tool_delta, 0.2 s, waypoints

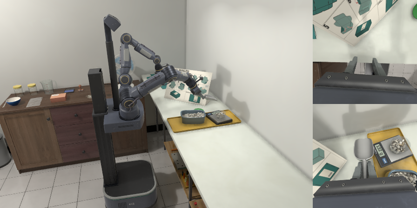R 346 795 1791, 61 79 7, 9 1 -100, 16. L 20 753 2051, 17 98 3, 15 0 -99, 46. Base. Camera 935, -2 43 90, 100 4 0

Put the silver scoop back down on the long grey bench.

R516476546502512497484 L500500500 B500500500
